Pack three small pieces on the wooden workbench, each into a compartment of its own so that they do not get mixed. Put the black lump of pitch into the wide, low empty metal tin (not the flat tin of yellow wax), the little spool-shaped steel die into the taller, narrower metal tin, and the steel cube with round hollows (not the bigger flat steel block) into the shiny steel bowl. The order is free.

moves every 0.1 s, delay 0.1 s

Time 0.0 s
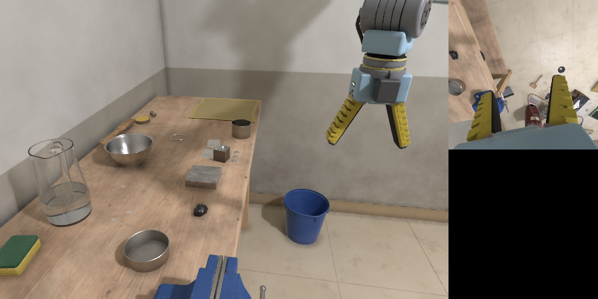C527 R564561379500600500599500488092e602491422

hold
B500498497
B500492488
B499483476
B499474465
B501467455
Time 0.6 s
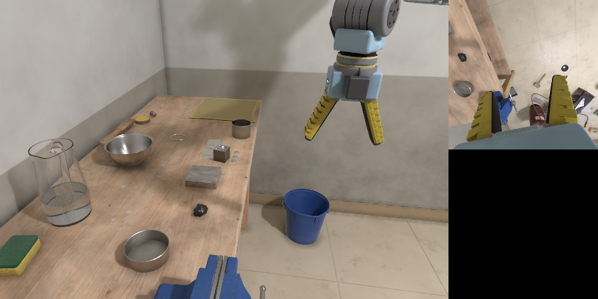C527 R551561385500600500598500483092e593491425

B502460446
B503454437
B505450432
B509447428
B513445425
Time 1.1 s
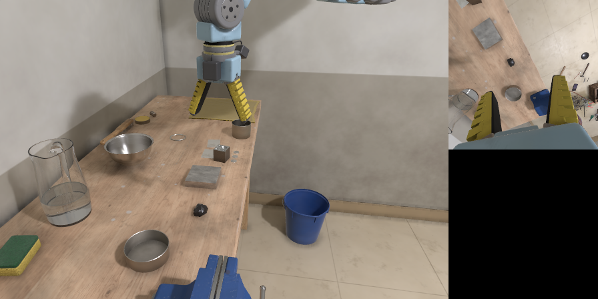C527 R490561417500600500592500460092e543491445

B516445424
B519447426
B520451429
B521456434
B522462441
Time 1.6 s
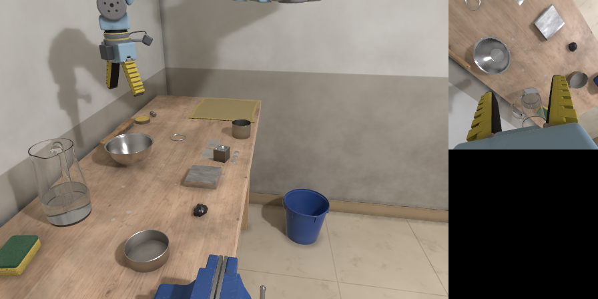C527 R424561467500600500577500436092e483490480

B520469449
B517476459
B513482469
B508489480
B504496492
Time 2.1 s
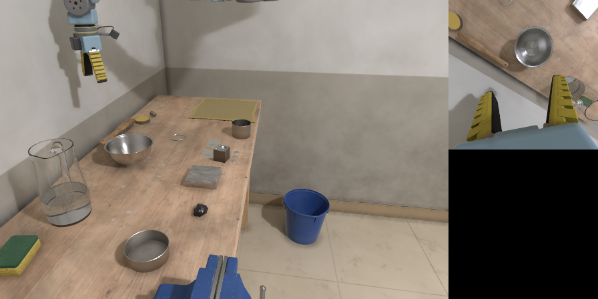C527 R393561500500600500565500424092e450490506

hold
hold
hold
hold
R498510516501494500460
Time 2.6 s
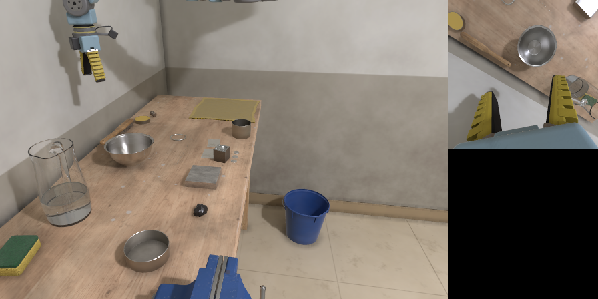C527 R392561501500600500565500424092e448491507

R496520532501487500460
R496524542501484500460
R496523542501483500460
R499525544502484500475e498510522
R500524542502485500500e499507520
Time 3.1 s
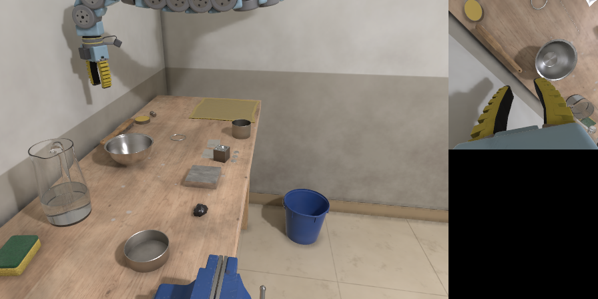C527 R390573520501600502582501443040e447500518

R499521540502484501500e502516523
R502525546502483500500
R503524545502482500500
R504524546502482501500
R507523545502482501500
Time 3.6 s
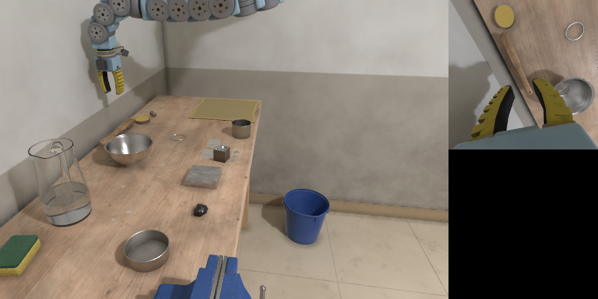C527 R391586544500600506596502473039e447509533

R508523547502482500500
R509523546502482500500
R509521545502482500500
R513522545502482500500
R513521545502483501500
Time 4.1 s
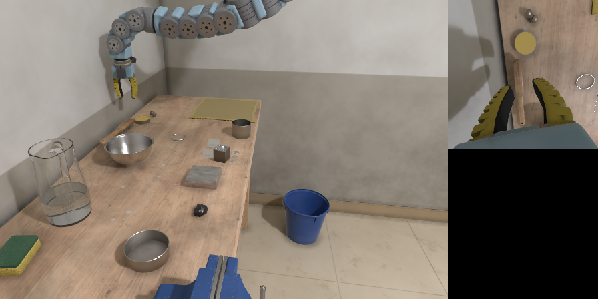C527 R396599570498600509600502508039e452524552

R515521544502483500500
R516520544501482500500
R517519543501482500500
R518519543502482501500
R518518538502483501500
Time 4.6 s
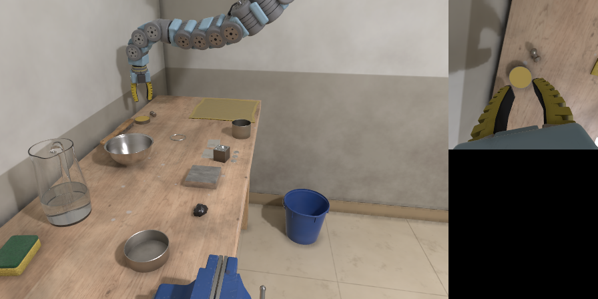C527 R404610595494599510591501541039e462536571

R520516534502486500500
R513510523501489500500
R509507515501493500500
R504503507500497500500
R501501502500499500500
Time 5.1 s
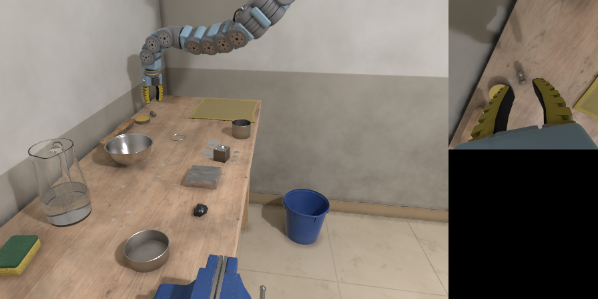C527 R412616609492599511580500559039e471543583

hold
hold
hold
R497518500e493507496
R494536499500499500500e486512492
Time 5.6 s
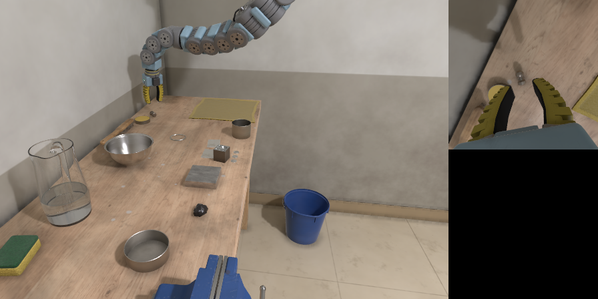C527 R412617609492599511580500560039e471543583

R494536500e484507493
R495529502500499501500e486502497
R498520503e490499500
R500512502e493497500
Re497499500
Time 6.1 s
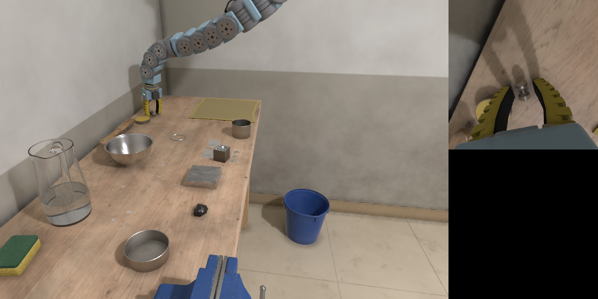C527 R409633609491599511579500561039e463545581

R501502500
hold
hold
R500500500500500500461
hold
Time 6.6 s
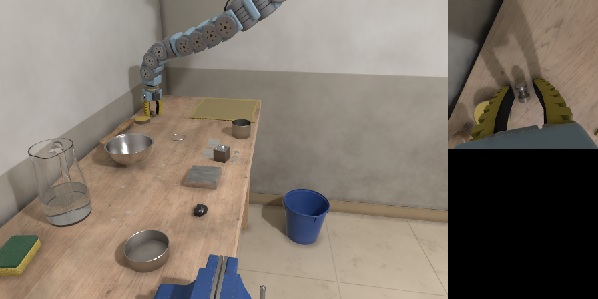C527 R410634609491599511579500561039e462545580

hold
hold
hold
hold
hold
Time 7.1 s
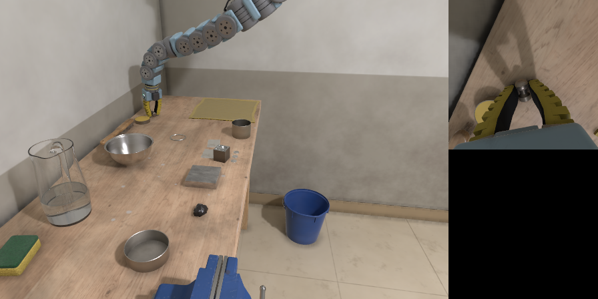C527 R410634609491599511579500561020e462545580

hold
R501488500500502500500e505497497
R502474499499503499500e511497500
R507469496499504499500e516497502
R512469494498505499500e518493504
R516471489497505498500
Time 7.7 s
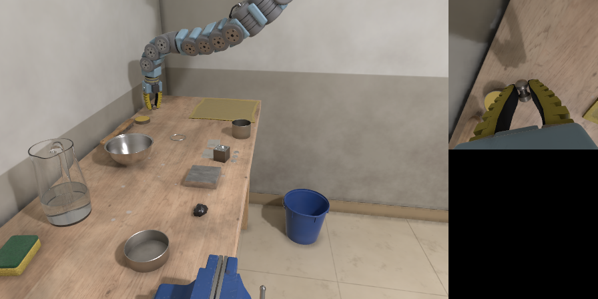C527 R412623608492599510582501557019e467545581

R519476488498505498500
R524483485497506498500
R527487484497506498500
R530489484497506498500
R533492481497506498500e530491518
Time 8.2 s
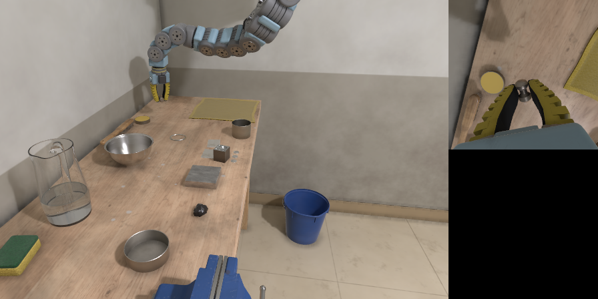C527 R424612601495600508588501548019e483545588

R538495480496507498500e533489519
R541495478496508498500e535496518
R545499476496508498500e535503514
R545502476496508498500e534505511
R544504479496508498500
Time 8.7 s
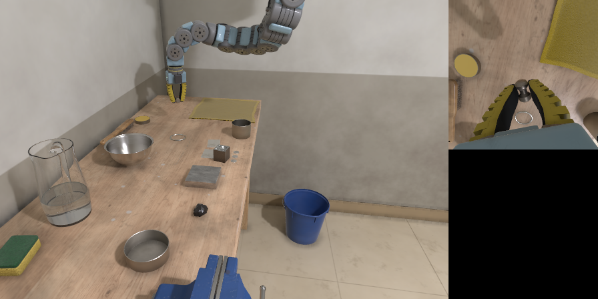C527 R447609589497600504593501536019e502544597

R540506482496507498500
R530506486497505498500
R513503494498503498500
hold
hold
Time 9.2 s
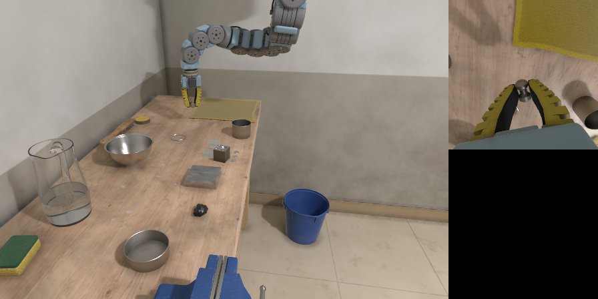C527 R462612582500600500596500527019e516547599

hold
B498502501
B492509505
B484519510
R502500499 B475529516
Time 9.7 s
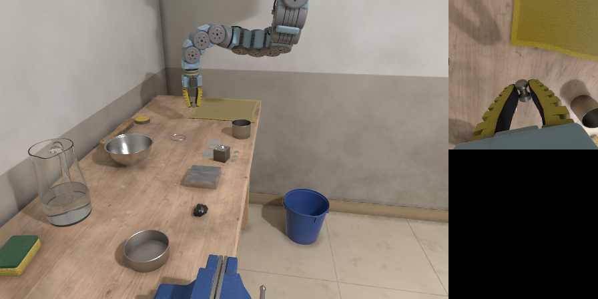C527 R464612580500600500596500528019e517547599

B469537520
B465543523
B463547524
B464548525
B467546524
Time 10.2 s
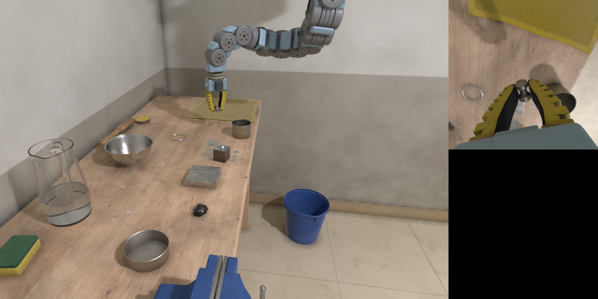C527 R493612565500600500593500536019e542547589

B471542521
B477535517
B484525512
B491514507
hold
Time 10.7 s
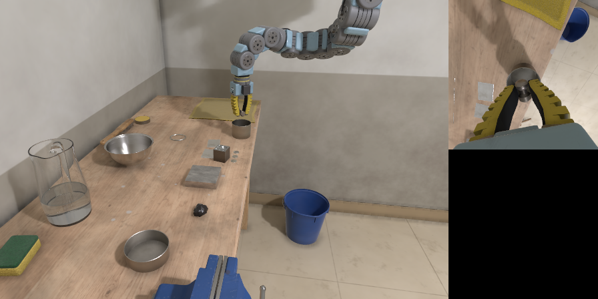C527 R517612554500600500591500542019e566547580

hold
hold
hold
hold
R500510498
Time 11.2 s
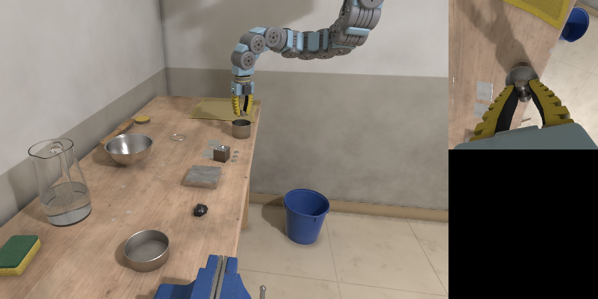C527 R516612554500600500591500542019e567547580

R500521496
R500527497
R501528499
R500521500
R500512501
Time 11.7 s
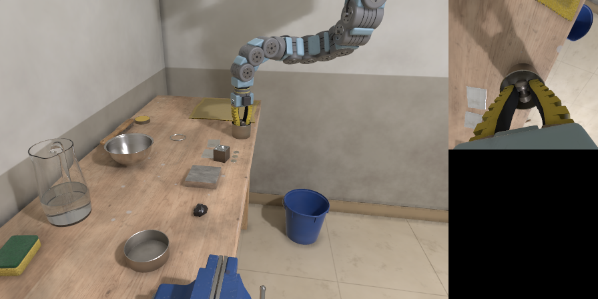C527 R517624552501600500591499542019e567552577

R500505501
R500501499500499501500
hold
R500500500
hold
hold
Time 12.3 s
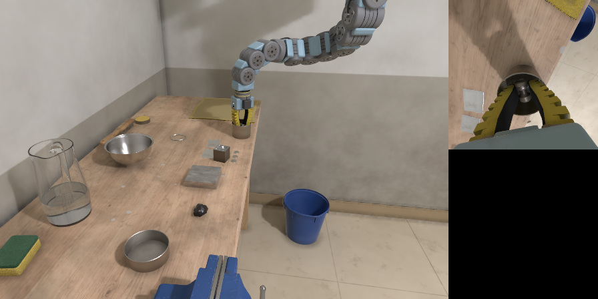C527 R517626552500600500590500543019e568554576

R499500500
hold
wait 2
R500500500500500500513
hold
hold
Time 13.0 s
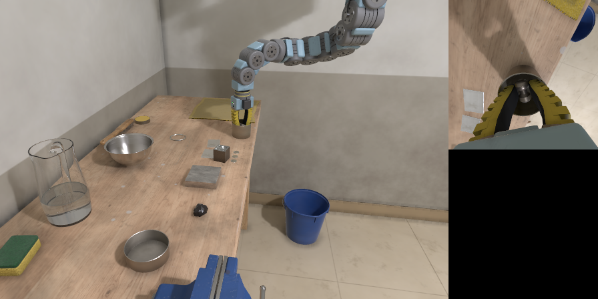C527 R516626552500600500590500543024e568554576

hold
hold
hold
hold
hold
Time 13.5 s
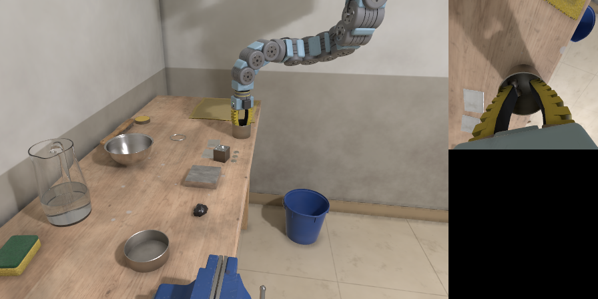C527 R516626552500600500590500543027e568554576

R500500500500500500490
R500500500500500500490
R500501500500500500490
hold
hold
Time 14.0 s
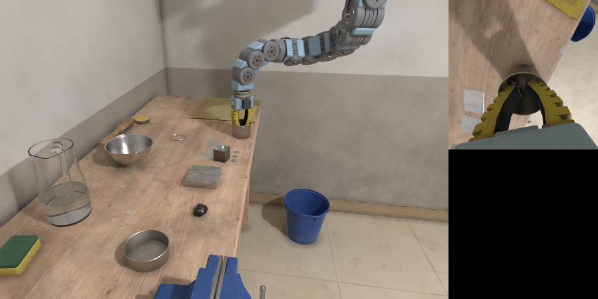C527 R516626552500600500590500543014e568554576

R500500500500500500497
hold
hold
hold
R500497500
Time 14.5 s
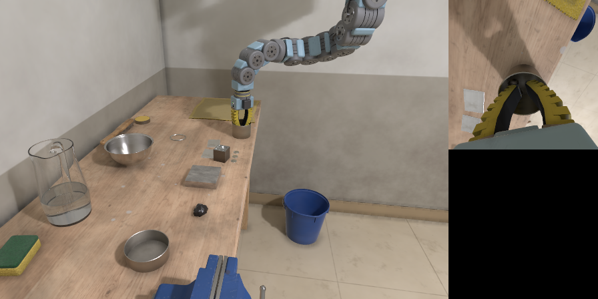C527 R516626552500600500590500543012e568554576

hold
hold
R500499500
R500491500
R500482500
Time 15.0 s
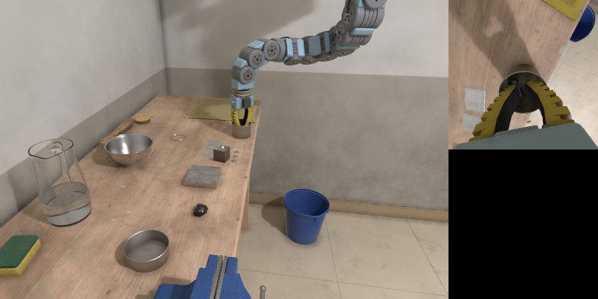C527 R516625552500600500590500543012e568554576

R500475501
R500472501
R500482500
R501495500
hold
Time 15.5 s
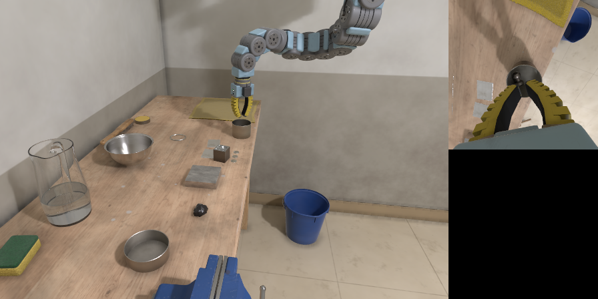C527 R516613553499600500590501543012e567548579

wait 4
R501500500
hold
hold
hold
R491497487500494500540
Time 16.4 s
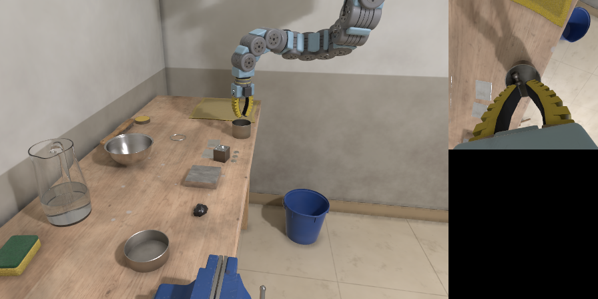C527 R516613552500600500590500543012e567548579

R483494474500488500540
R478494466500485500540
R478497465500484500540
R479498460500484501524
R482499459500484501500
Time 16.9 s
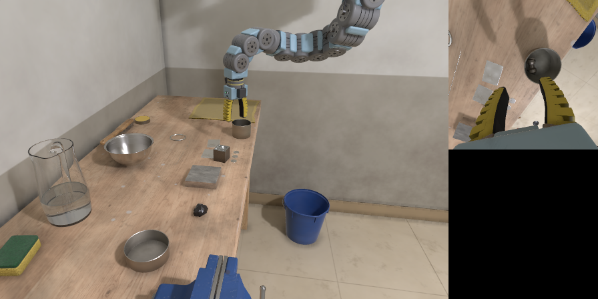C527 R508611539500600500579500562070e556548569

R484500458500484500500
R484499456500484501500
R486499454500484501500
R489502457500484500500
R493504463500487500500e489495469
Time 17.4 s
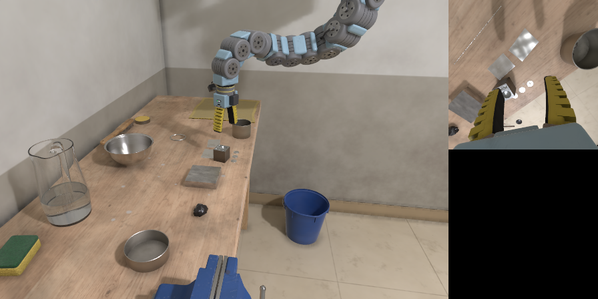C527 R499611515500600500556500583075e544548548

R495504470500490501500e493494476
R496502481500493501500e496498484
R499502489500496501500e499500491
R500502496e500500496
Re500501499
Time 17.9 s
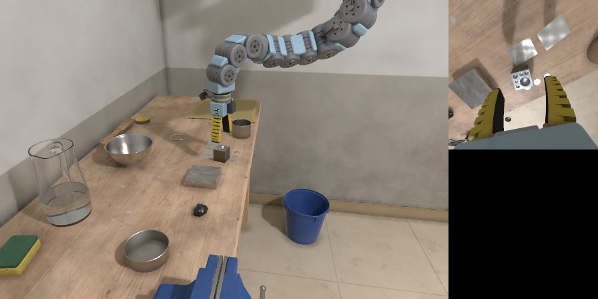C527 R496613500500600500540500592075e541547536

hold
hold
R499518501
R499535501500501500500
R501535500
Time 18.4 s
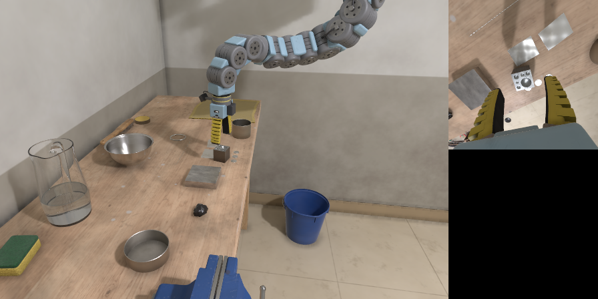C527 R496617500500600500540500592075e541548535

R500527500
R499519500
R500511499
R500505501
R500502500500500500500
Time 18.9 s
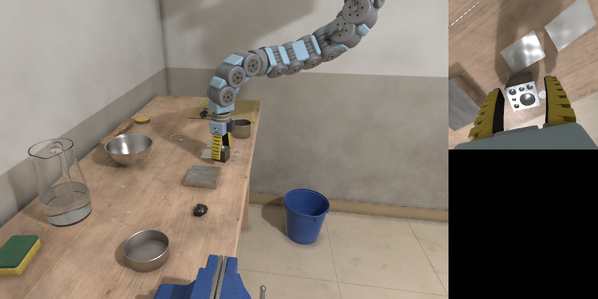C527 R496630500500600500541500591075e543555531

hold
hold
R500500500500500500460
R500500500500500500460
R500499500500500500460
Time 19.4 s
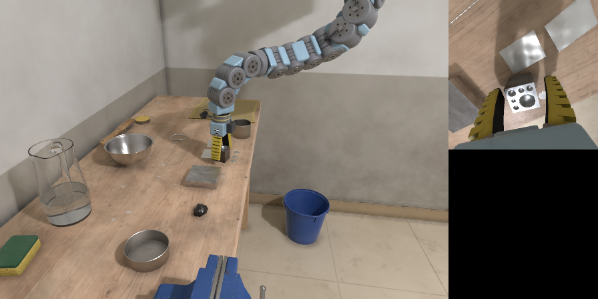C527 R496631500500600500541500591071e543555531

hold
hold
hold
hold
hold
R500486500500497500500
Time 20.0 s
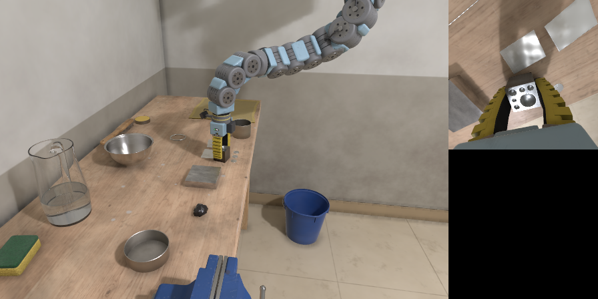C527 R496631500500600500541500591044e543555531

R500471501500494500500
R497461501500490500500
R497456501499486500500
R495456505500485500500
R492460508500485500500
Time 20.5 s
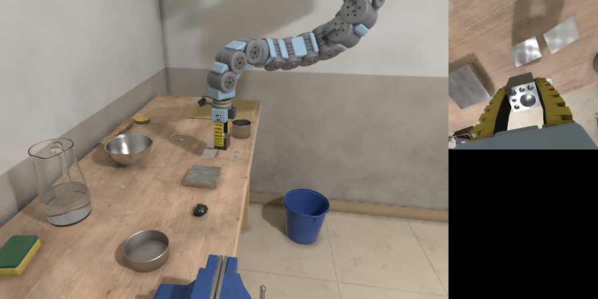C527 R496616501500600500527500596044e541548536

R489472514500486499500
R486484519500488500500
R490493513500493500500
R496496504
hold
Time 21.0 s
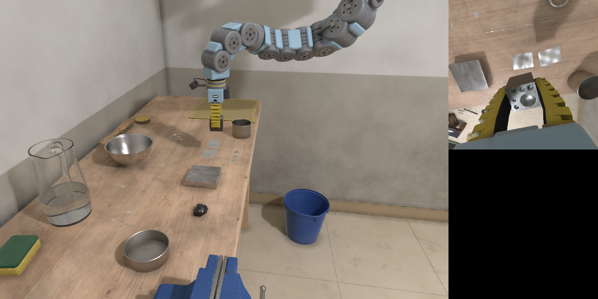C527 R491604508500600500505500600044e537540541

R500498500
hold
B503495502
B508487505
B513478508
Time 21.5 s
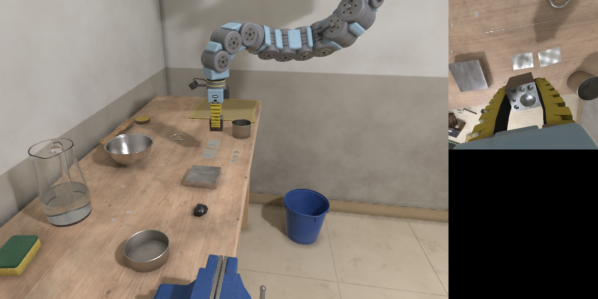C527 R491604508500600500504500600044e537540541

B518469511
B523462514
B526455517
B528450519
B530446520
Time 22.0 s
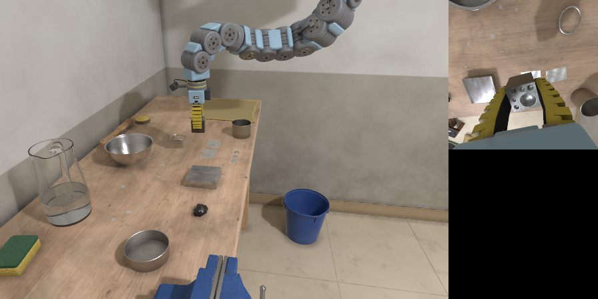C527 R473604504500600500500500600044e517540540

B530443520
B529441521
B528442521
B526444520
B523448518
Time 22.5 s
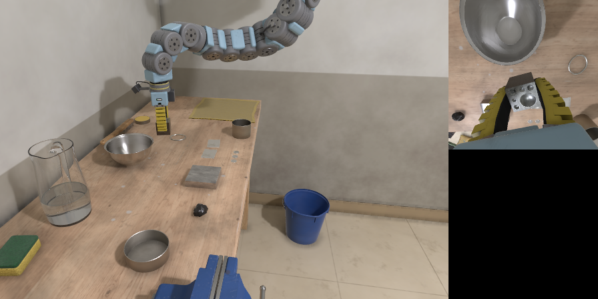C527 R442604499500600500492500600044e484540538

B520453516
B516460514
B513468512
B510477508
B505486505
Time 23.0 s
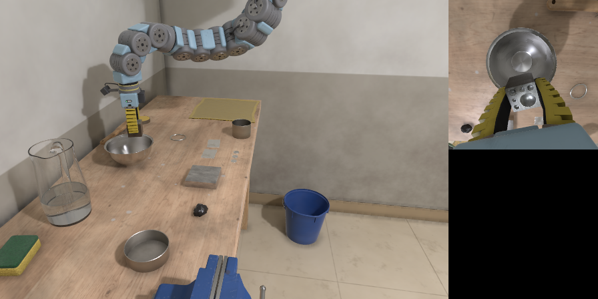C527 R420603495500600500486500599044e459540536

B501494502
hold
hold
hold
hold
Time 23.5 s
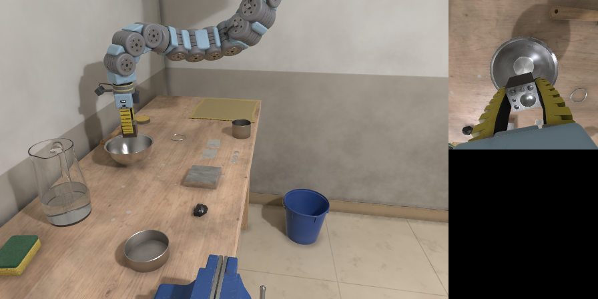C527 R417604494500600500485500599044e456540536

R499500500
R494514501
R490529503
R493537503500501500500
R498538502
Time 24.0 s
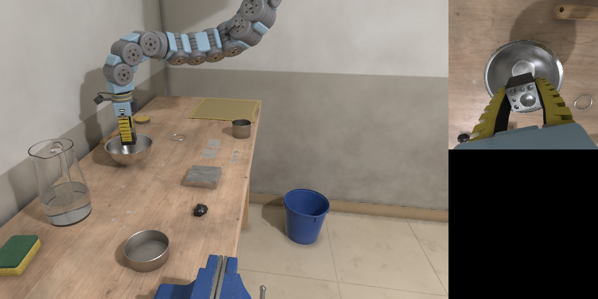C527 R414613495501600500485500599044e456544534

R499531500
R500524500
R499514500
R500508500
hold
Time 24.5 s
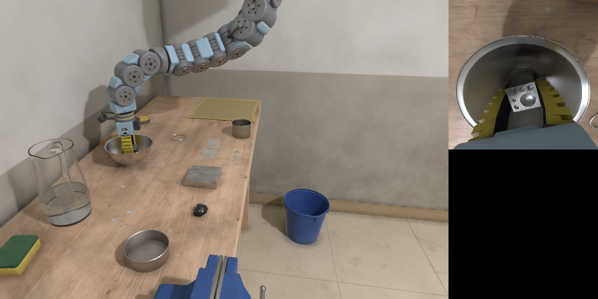C527 R414629495500600500486500599044e459552529

hold
hold
R499498500
R499500500500500500515
hold
hold
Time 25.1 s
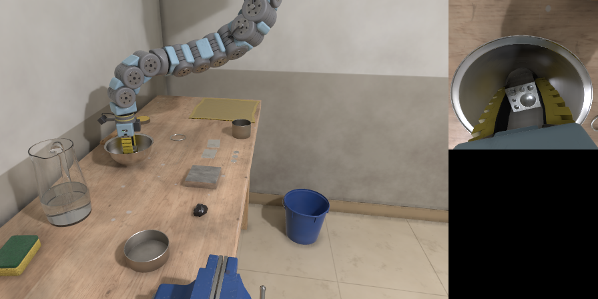C527 R414630496500600500486500599044e459553529

hold
hold
hold
R500482500
R501464499
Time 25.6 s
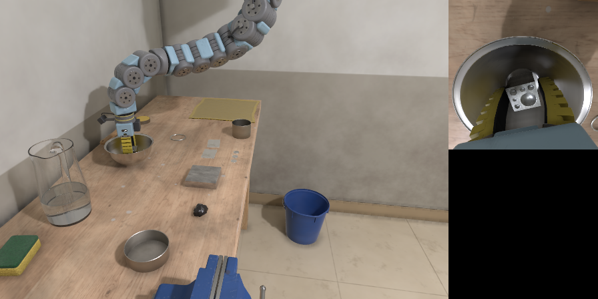C527 R414628495500600500486500599057e459553529

R502457495500497500500
R505457486500494499500
R512467472500491499500
R518479461500490499500
R524489456500490499500e505491469
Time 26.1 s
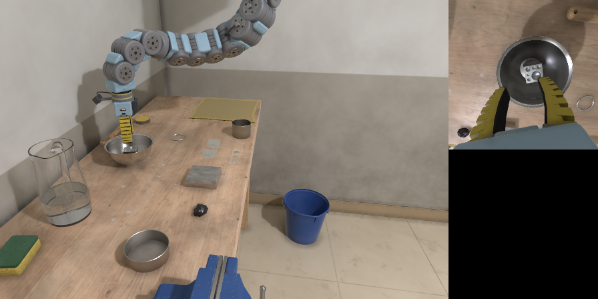C527 R418608486499600500475500597057e457544530

R524493455500490499500e506491468
R527496456500490499500e509497467
R529498456500489500500
R531500458500489500500e514500468
R532499460499490500500e516496471
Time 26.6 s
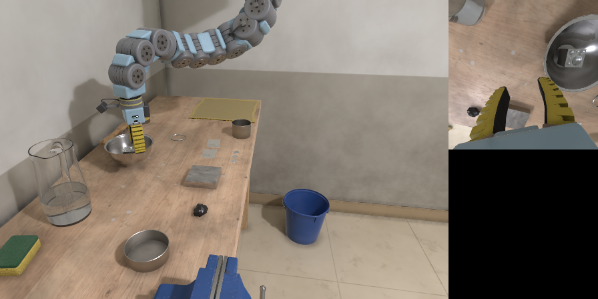C527 R433605462500600500456500590057e461542513

R534499462499490500500
R535500464500490500500
R537500465500490500500
R539500466500490500500e520497473
R540501469500490500500
